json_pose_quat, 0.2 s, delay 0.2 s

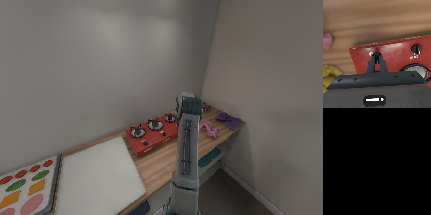R 547 -387 129, 0 0 -100, 0 100 0, 11. Base. Camera 1 104 711, 74 -44 -51, -51 -86 0
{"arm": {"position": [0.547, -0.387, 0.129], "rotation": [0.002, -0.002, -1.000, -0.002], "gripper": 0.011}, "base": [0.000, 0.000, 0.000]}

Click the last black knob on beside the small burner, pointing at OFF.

{"arm": {"position": [0.553, -0.408, 0.113], "rotation": [-0.001, 0.025, -1.000, 0.001], "gripper": 0.000}}
